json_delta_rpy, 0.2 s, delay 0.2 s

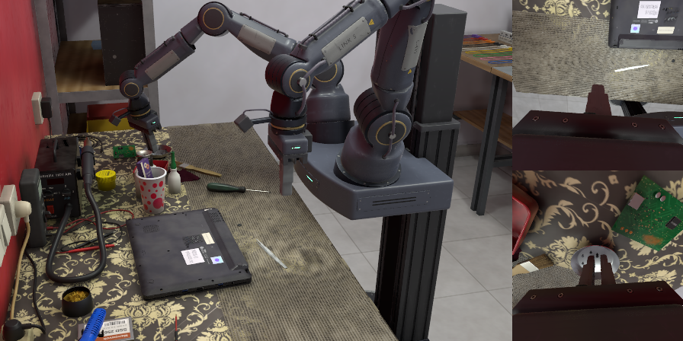R 543 -396 31, -23 -13 -97, 50 -87 0, 9. L 340 383 233, 0 1 -100, 0 -100 -1, 0. Base. Camera 653 1405 747, -22 -89 -41, -97 24 1

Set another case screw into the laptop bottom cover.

{"right": {"position": {"x": 0.0, "y": 0.2, "z": 3.1}, "grip": 0.00}}
